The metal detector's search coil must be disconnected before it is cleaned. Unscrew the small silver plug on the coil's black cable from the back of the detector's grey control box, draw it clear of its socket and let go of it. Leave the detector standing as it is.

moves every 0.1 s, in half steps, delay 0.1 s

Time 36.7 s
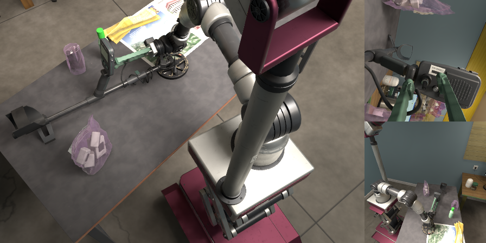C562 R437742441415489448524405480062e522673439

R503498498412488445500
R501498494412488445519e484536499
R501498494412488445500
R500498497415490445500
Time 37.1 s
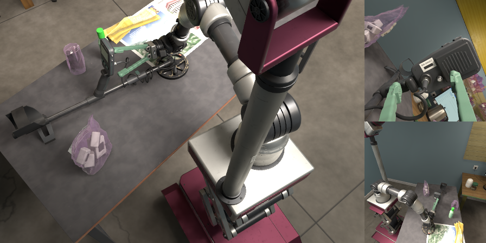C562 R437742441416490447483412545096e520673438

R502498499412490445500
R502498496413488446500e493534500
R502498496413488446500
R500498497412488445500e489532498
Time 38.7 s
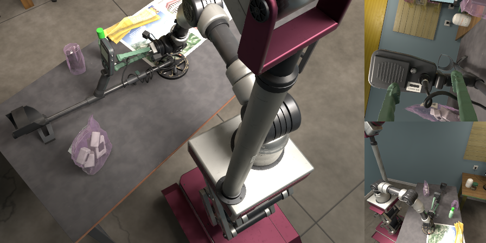C562 R437742441415490448470590531096e519672438

R495498493500500500460
R499496496500500500460
R502496496500500500460
R502496496501500502460
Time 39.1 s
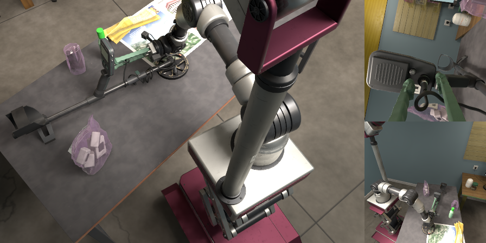C562 R436742441415490448470590530033e519673437

R502496496
hold
hold
R502500496522504511500e490528500
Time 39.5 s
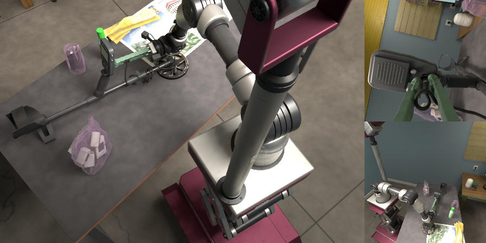C562 R437742441416489448469590531012e519673438

R502500496547508528500
R502500496568510540500
R502500496582512550500
R502500496590512554500e494532502
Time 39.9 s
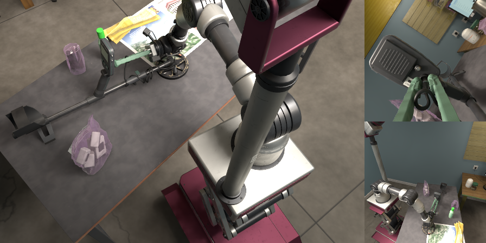C562 R437742441415489448451555568012e519673438

R502500496590512554500
R502500496587512554500
R500500497588510555500
R500500497590510554500e498534504
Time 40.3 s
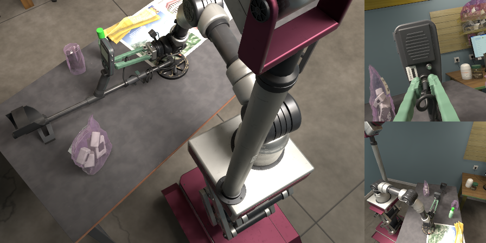C562 R437742441415489448451480585012e520673438

R502500496590512554500
R502500496588512555500
R500500497588510555500e494536502
R500500497591510556500
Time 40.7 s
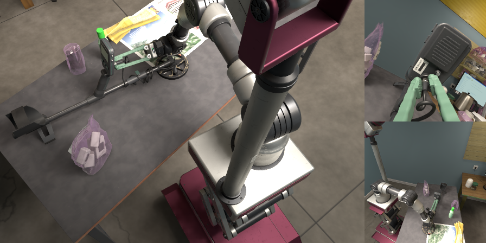C562 R437742441415489448479417552012e520673438

R500498497590512554500
R500498497590512554500
R500498497590512554500e491532501
R500498497591512556500
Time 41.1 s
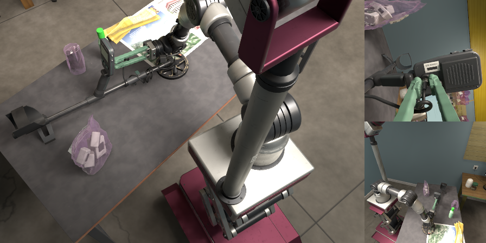C562 R437742441415489448520403488012e521673439

R500498497587512554500
R500498497578510548500
R500498497565508540500
R500498497539504524500
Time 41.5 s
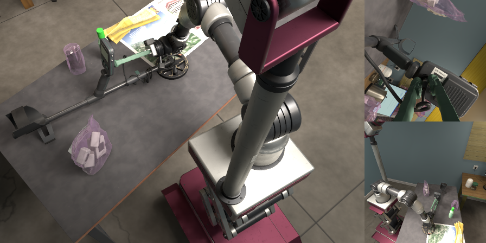C562 R437742441415489448546437438012e522673439

hold
R500498497503500500500
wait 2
R504498499
R510498503
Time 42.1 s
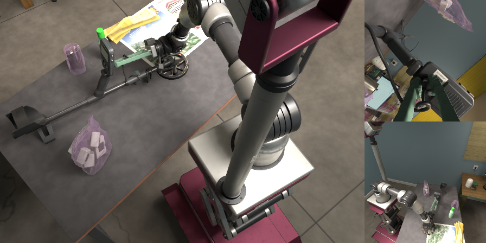C562 R437742441415489448548443434012e523673439

hold
R506498498
hold
hold
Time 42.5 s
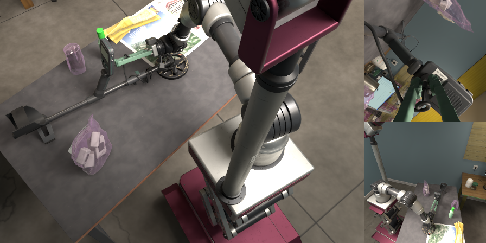C562 R438742442415489448548443434012e523673440

R515500497500502493500
R528506495495504482500
R531508488479506463500e495474493
R528512480459508446500e487460485
